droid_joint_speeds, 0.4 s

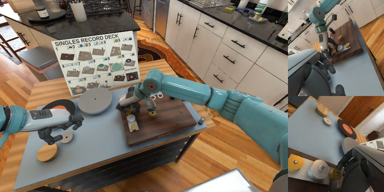R joints 57 32 -63 97 64 -60 -11, 486 -61 60, 0 0 -100, 42 91 0, 13, tips 16 27 107, 18 66 108, 6 44 68. L joints 51 55 -45 131 75 -72 -2, 387 151 174, 1 0 -100, -42 91 0, 19, tips 17 -23 106, 17 -70 108, 6 -44 74. Torso joints 307. Base. Head -18 49. Camera 143 -24 560, 63 -20 -75, -30 -95 0

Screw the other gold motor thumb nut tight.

[0.37, -0.49, -0.08, -1.12, 1.17, -0.84, -2.49, 0.89, 0.005, 0.010, 0.000, -0.001, -0.008, 0.001, 0.000, 0.000, 0.017, 0.00, 0.00, 0.00, 0.00, 0.00, 0.00, 0.00, 0.80, 0.000, 0.000, 0.000, 0.000, 0.000, 0.000, 0.000, 0.000, 0.000, 0.000, 0.000, 0.000, 0.000, 0.00, 0.00]
